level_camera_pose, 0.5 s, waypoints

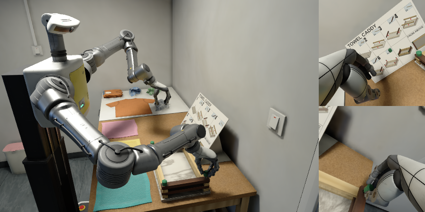R 190 652 784, 2 100 0, 100 -2 4, 15, tips 16 35 134, 25 65 135, 6 66 135, -11 60 131. L 4 519 1273, 0 100 -1, -98 0 -19, 32, tips 15 -26 134, 25 -75 136, 6 -74 136, -11 -76 132. Base. Camera 771, -1 39 92, 100 2 0
R548663446502600500600498504015t500500500i500500500m500500500r500500500 L501630568500600499402500481032t500500500i500500500m500500500r500500500 B500500500

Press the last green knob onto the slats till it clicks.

R548664446502600500600498504000t499508498i500496499m500496498r500501500 Lr500501500
